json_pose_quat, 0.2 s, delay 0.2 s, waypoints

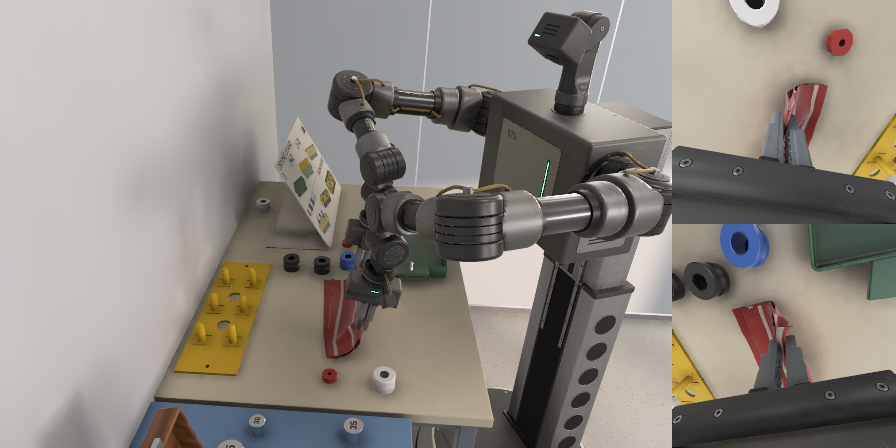R 464 -134 75, 20 -6 -98, -93 30 -21, 7. L 526 76 76, 20 -7 -98, 93 -30 21, 4. Base. Camera 829 931 838, -24 -84 -49, -96 27 0
{"right": {"position": [0.464, -0.134, 0.075], "rotation": [0.063, -0.584, 0.805, -0.083], "gripper": 0.007}, "left": {"position": [0.526, 0.076, 0.076], "rotation": [0.086, 0.803, 0.586, 0.059], "gripper": 0.004}, "base": [0.000, 0.000, 0.000]}

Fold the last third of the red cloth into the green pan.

{"right": {"position": [0.471, -0.135, 0.099], "rotation": [0.064, -0.587, 0.803, -0.084], "gripper": 0.005}, "left": {"position": [0.528, 0.075, 0.099], "gripper": 0.002}}
